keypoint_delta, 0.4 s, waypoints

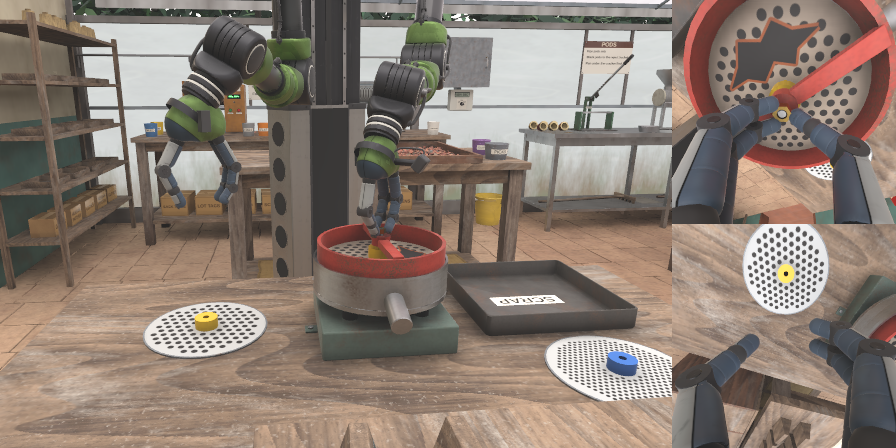R -213 156 765, 0 100 0, 83 0 56, 50, tips 0 -34 146, 12 33 147, -12 33 147. L 73 219 815, 3 100 8, -56 8 -83, 8, tips 0 14 145, 12 -14 146, -12 -10 145. Base. Camera 1189, 0 26 97, 100 0 0

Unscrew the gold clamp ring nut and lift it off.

R501500500496499498503499503t500500500i500499500m500499500 L503500500504499503492500491t500489496i500507498m500503499 B500500500
